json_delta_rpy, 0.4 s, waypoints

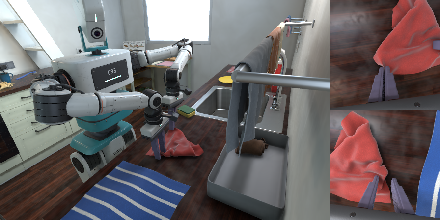R 423 -55 928, 0 10 -99, 3 -99 -10, 32. L 372 123 945, 1 -14 -99, 4 -99 14, 2. Base. Camera 823 -566 1444, -52 73 -44, 83 55 -6

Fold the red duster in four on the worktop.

{"right": {"position": {"x": -8.9, "y": -3.2, "z": 13.9}, "rotation": {"roll": -1.0, "pitch": -0.3, "yaw": 1.9}}, "left": {"grip": 0.00}, "base": {"forward": -0.1, "left": -0.1, "turn_left": 0.0}}
